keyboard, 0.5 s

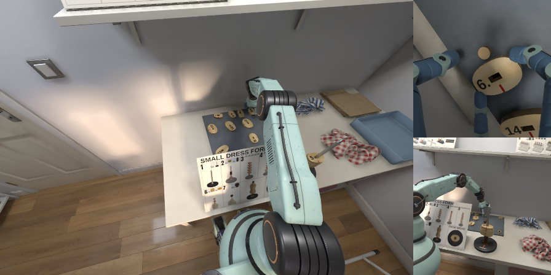R 336 692 722, 31 92 22, -75 38 -53, 67, tips 0 -38 146, 39 20 146, -38 19 147. Base. Camera 725, 0 82 57, 100 0 0

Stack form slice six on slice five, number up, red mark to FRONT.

> d11 r38 s27 e14 x14
